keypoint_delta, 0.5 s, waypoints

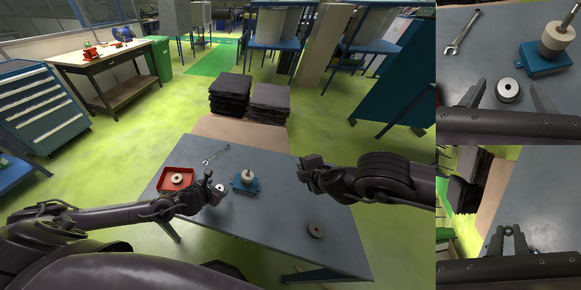R 307 442 314, 14 69 71, 29 66 -69, 15. L 0 583 315, 41 68 61, 83 0 -56, 74. Base. Camera 646, 0 71 70, 100 0 0

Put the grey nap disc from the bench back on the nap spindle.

R500500500504510490496490510 L505538507 B500500500
